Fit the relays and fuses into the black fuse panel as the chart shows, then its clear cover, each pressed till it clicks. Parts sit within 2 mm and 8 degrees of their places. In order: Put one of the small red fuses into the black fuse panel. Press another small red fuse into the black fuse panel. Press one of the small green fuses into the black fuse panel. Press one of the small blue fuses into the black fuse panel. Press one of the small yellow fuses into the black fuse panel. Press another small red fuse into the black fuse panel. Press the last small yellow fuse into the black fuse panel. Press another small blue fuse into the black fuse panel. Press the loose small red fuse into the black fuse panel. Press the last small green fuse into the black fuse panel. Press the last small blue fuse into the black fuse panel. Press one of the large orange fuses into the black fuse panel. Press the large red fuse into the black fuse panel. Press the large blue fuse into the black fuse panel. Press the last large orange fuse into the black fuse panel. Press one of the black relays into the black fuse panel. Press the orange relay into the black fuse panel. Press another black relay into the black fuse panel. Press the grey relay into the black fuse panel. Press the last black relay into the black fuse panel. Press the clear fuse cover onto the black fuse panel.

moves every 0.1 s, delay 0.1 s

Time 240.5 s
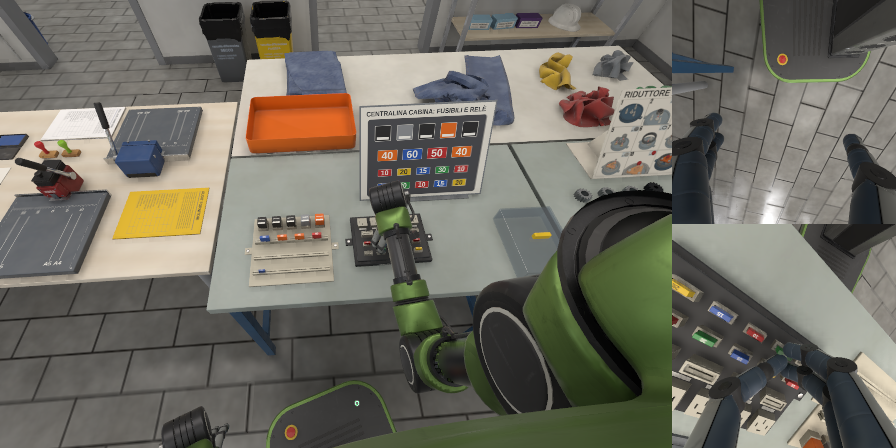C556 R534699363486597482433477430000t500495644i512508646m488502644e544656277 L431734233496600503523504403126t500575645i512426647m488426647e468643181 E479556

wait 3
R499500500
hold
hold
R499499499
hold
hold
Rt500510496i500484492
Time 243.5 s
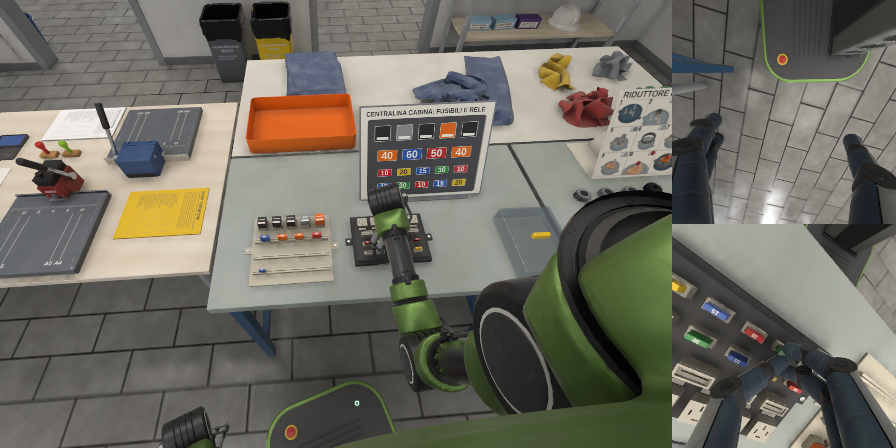C556 R533702364486597482432477430000t500497643i512507646m488500643e544656278 L431734234496600503523504403126t500575645i512426647m488426647e468643182 E479556

R500501498
R500500499
hold
hold
Rt500517490i500483492m500490494
Rt500506497i500494498m500497498
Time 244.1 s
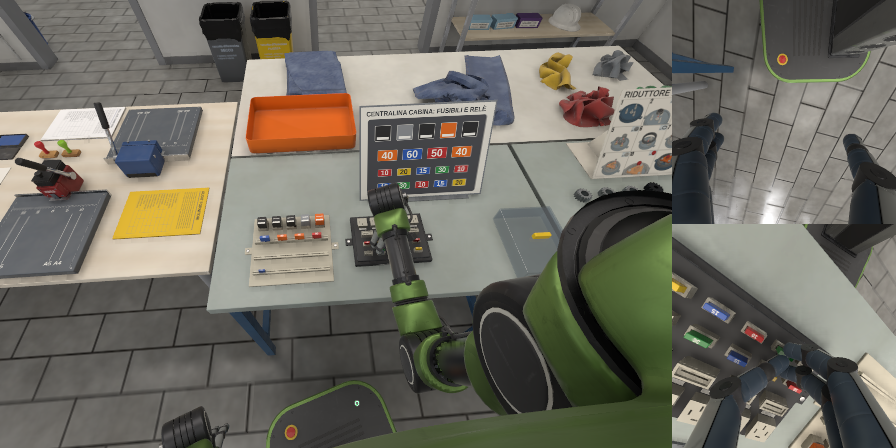C556 R533702363486597482433477430000t500497643i512508646m488500643e544656277 L431734233496600503523504403126t500575645i512426647m488426647e468643181 E479556

Rt500499500i500501500m500501500
Rt500498500i500502500m500502500
Rt500497500i500503500m500503500
Rt500496500i500504500m500504500
Rt500493502i500505500m500508502
R500500499t500492503i500505500m500509503
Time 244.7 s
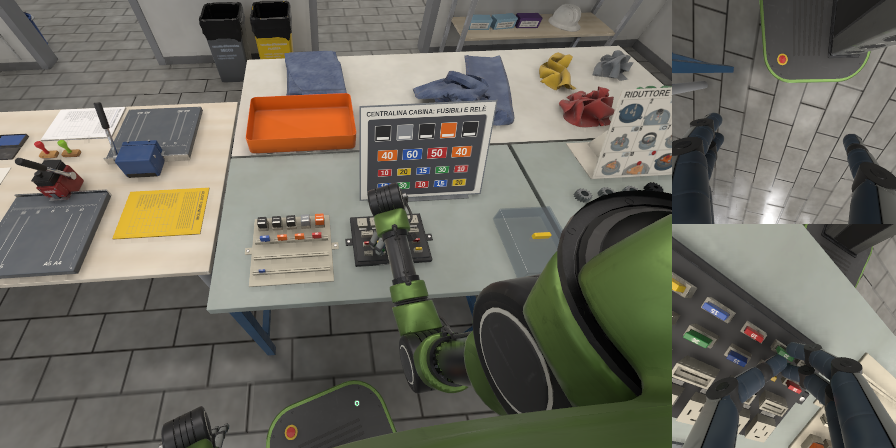C556 R533702363486597482433477430000t500494642i512512646m488503643e544656277 L431734233496600503523504403126t500575645i512426647m488426647e468643181 E479556

Rt500490503i500502500m500508502
Rt500489503m500505501
Ri500499500m500503501
Rt500497501
hold
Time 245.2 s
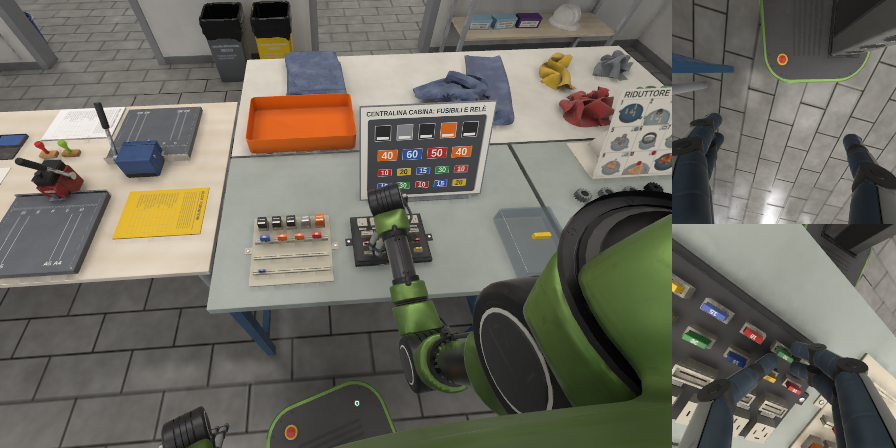C556 R533702363486597482433477430014t500484645i512515646m488513646e544656277 L431734233496600503523504403126t500575645i512426647m488426647e468643181 E479556

R500498499t500500501
hold
R500496499505498499500
R499495499509496499500
R499493498509496500500t500501500
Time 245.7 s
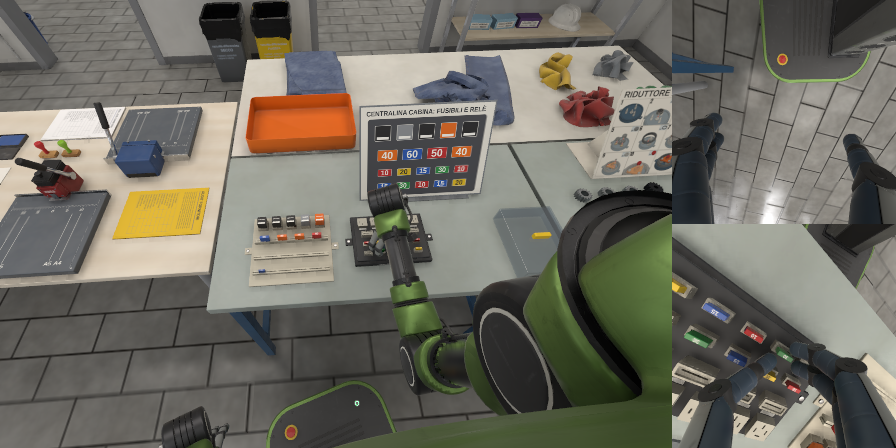C556 R533702363486598484433479429014t500483646i512515646m488514646e544656276 L431734233496600503523504403126t500575645i512426647m488426647e468643181 E479556

R499492498506498500500
R499493499
R500495499t500500499
hold
R500499499
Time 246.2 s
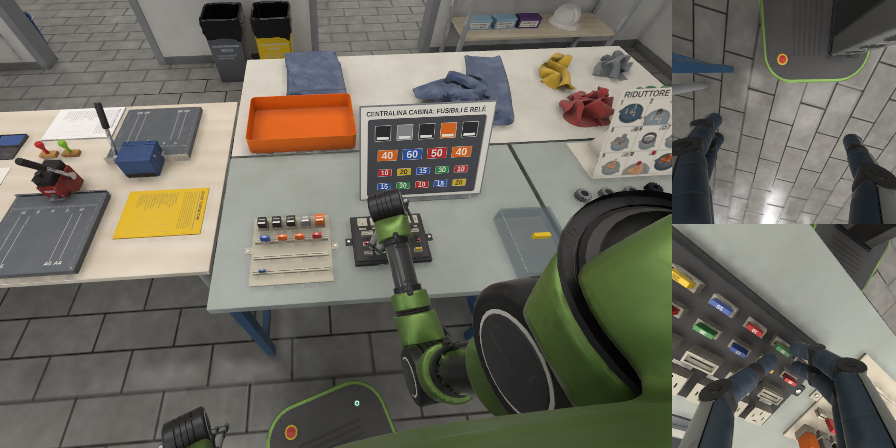C556 R533699363487599490435484426013t500484646i512515646m488514646e545657272 L431734233496600503523504403126t500575645i512426647m488426647e468643181 E479556

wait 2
Rt500504500i500496500m500495500
hold
Rt500504500i500496500m500495500
Rt500504500i500496500m500495500
Rt500504500i500496500m500495500
Rt500504500i500496500m500495500
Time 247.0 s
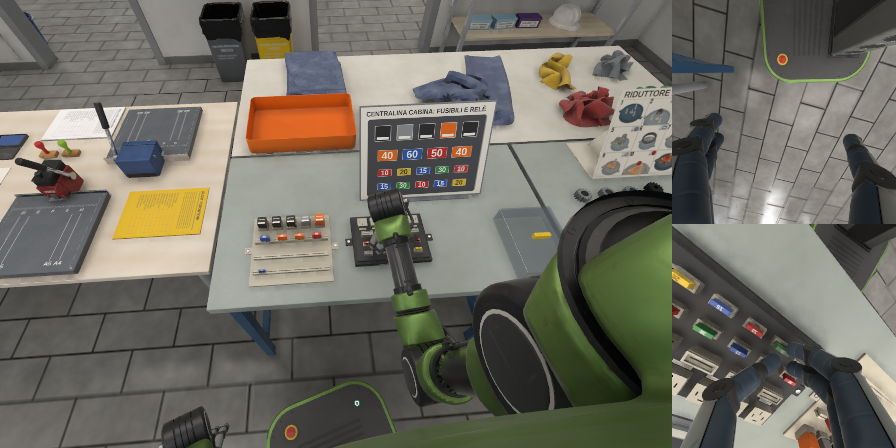C556 R533699363487599490435484426004t500489645i512510646m488509647e545657272 L431734233496600503523504403126t500575645i512426647m488426647e468643181 E479556

Rt500504500i500495500
Rt500502499i500498499m500498499
R500500499t500511495i500492496m500491496
R500502499t500520488i500485492m500483491
R500504499t500525484i500480489m500479488
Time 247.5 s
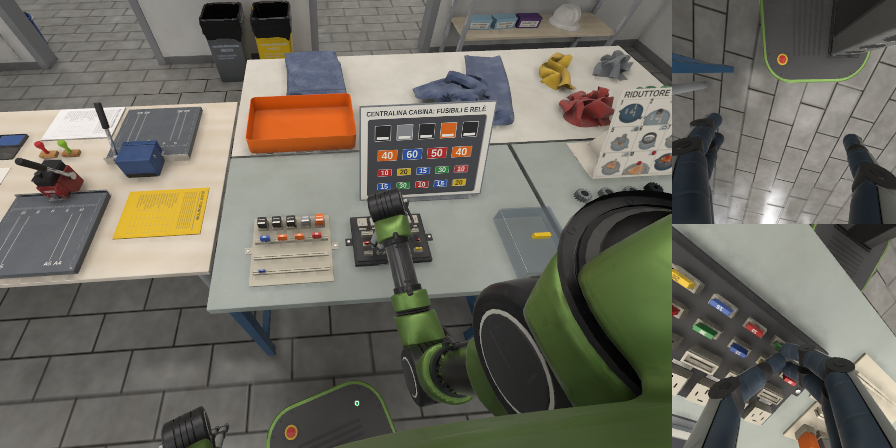C556 R533699363487599490435484426000t500494644i512505645m488503646e545657272 L431734233496600503523504403126t500575645i512426647m488426647e468643181 E479556

R500506499
R500508499
R500509499
R500510499t500522486m500483490
R500511499
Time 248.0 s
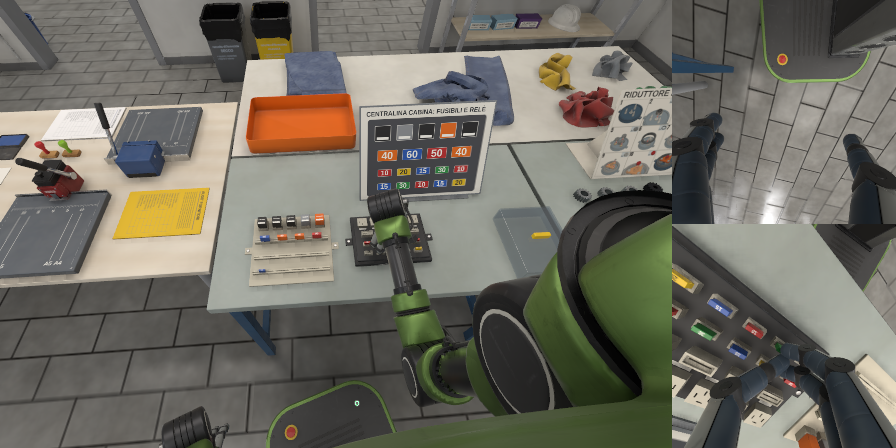C556 R533700363487599490435484426000t500497642i512505645m488499644e545657272 L431734234496600503523504403126t500575645i512426647m488426647e468643181 E479556

hold
R499508498
hold
hold
R499505498t500519489i500482491m500486492
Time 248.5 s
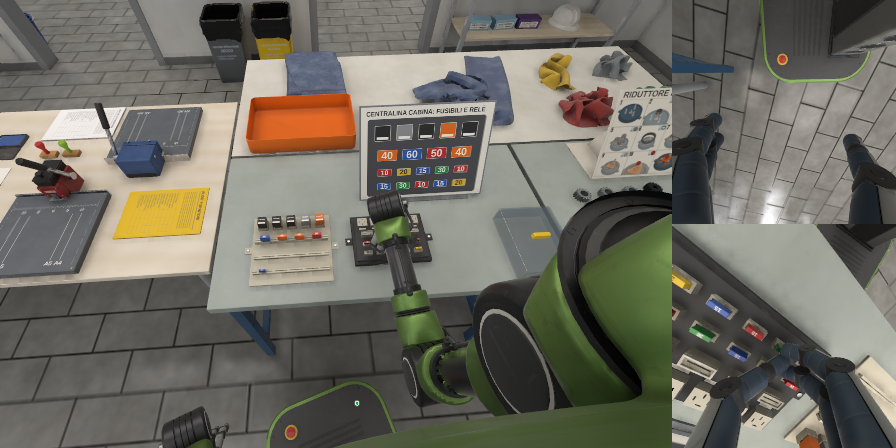C556 R533701364487599491435484426000t500497642i512505645m488499644e545657272 L431734234496600503523504403126t500575645i512426647m488426647e468643181 E479556

R499502498t500507496i500492496m500497497
R499500499t500492502i500505500m500510501
R499498499t500487503i500509501m500514502
R500493499t500487503i500511502
R500488499
